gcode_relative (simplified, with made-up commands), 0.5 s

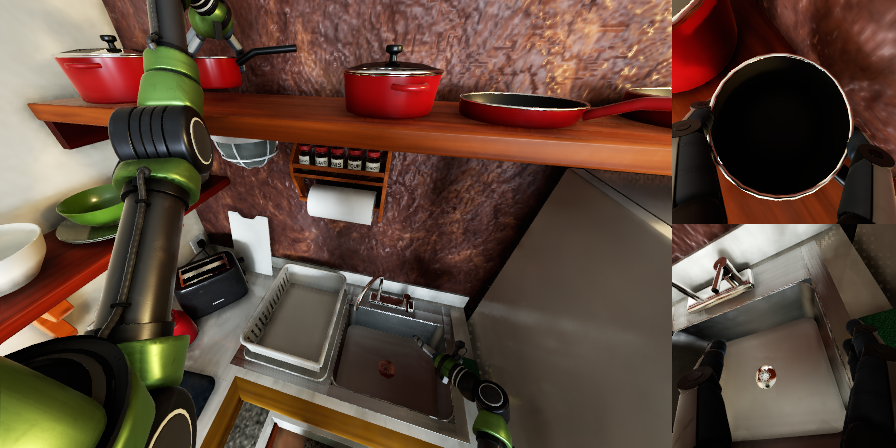R 572 -222 239, 74 7 -67, -13 -96 -24, 126, tips 0 -75 146, 12 74 147, -12 74 147. L 742 526 1046, 40 49 -77, 78 -63 0, 118, tips 0 68 146, 12 -68 147, -12 -66 147. Camera 120 25 1069, 77 21 -60, 26 -96 0

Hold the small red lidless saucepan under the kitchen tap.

T1 G91 G1 X0.0 Y-0.4 Z0.0 A0.0 B0.0 C0.0 S94.1
T1 M100 (thumb) 0.0 20.5 -0.6
T1 M100 (index) 0.0 -19.7 -0.6
T1 M100 (middle) 0.0 -19.7 -0.6
T2 G91 G1 X-80.6 Y15.0 Z23.5 A-5.7 B-7.4 C-3.7 S103.4
